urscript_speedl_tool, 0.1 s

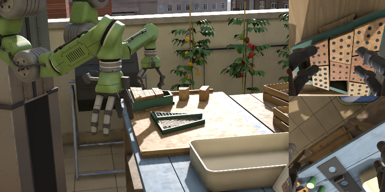R -99 384 1109, 0 100 0, 42 0 91, 126, tips 18 -74 147, 18 74 147, -18 74 147, -18 -74 147. L 16 495 1951, 0 100 0, -99 0 -12, 64, tips 18 40 146, 18 -40 146, -18 -39 146, -18 40 146. Base. Camera 613, -1 27 96, 100 3 0

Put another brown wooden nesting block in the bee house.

speedl(in_tool([0.002, -0.004, 0.000, 0.00, 0.00, 0.00]), a=5) # right
rq_move(0) # right
set_thumb([0.000, 0.000, 0.000]) # right
set_index([0.000, 0.000, 0.000]) # right
set_middle([0.000, 0.000, 0.000]) # right
set_ring([0.000, 0.000, 0.000]) # right
speedl(in_tool([-0.081, -0.204, -0.006, 0.00, -0.01, 0.11]), a=5) # left
rq_move(125) # left
set_thumb([0.000, 0.000, 0.000]) # left
set_index([0.000, 0.000, 0.000]) # left
set_middle([0.000, 0.000, 0.000]) # left
set_ring([0.000, 0.000, 0.000]) # left
set_base([0.000, 0.000, 0.00])
